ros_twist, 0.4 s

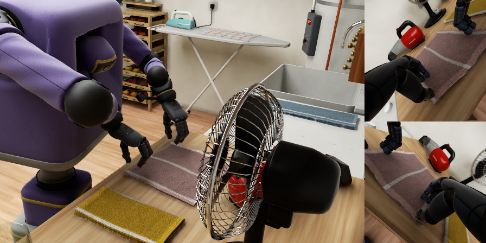R 326 -92 41, 5 -1 -100, 99 -16 5, 27, tips 17 19 106, 26 62 106, 7 62 106. L 396 76 43, 4 -3 -100, -85 53 -5, 27, tips 17 -19 106, 26 -62 107, 7 -62 107. Camera 653 -939 580, -20 89 -42, 97 24 4

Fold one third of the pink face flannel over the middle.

right_twist: {linear: {x: -0.001, y: 0.002, z: -0.019}, angular: {x: 0.00, y: 0.00, z: 0.00}}
right_gripper: {position: 0.027}
right_thumb: {thumb_x: 0.000, thumb_y: 0.000, thumb_z: 0.000}
right_index: {index_x: 0.000, index_y: 0.000, index_z: 0.000}
right_middle: {middle_x: 0.000, middle_y: 0.000, middle_z: 0.000}
left_twist: {linear: {x: -0.001, y: 0.000, z: -0.014}, angular: {x: 0.00, y: 0.00, z: 0.00}}
left_gripper: {position: 0.026}
left_thumb: {thumb_x: 0.000, thumb_y: 0.000, thumb_z: 0.000}
left_index: {index_x: 0.000, index_y: 0.000, index_z: 0.000}
left_middle: {middle_x: 0.000, middle_y: 0.000, middle_z: 0.000}
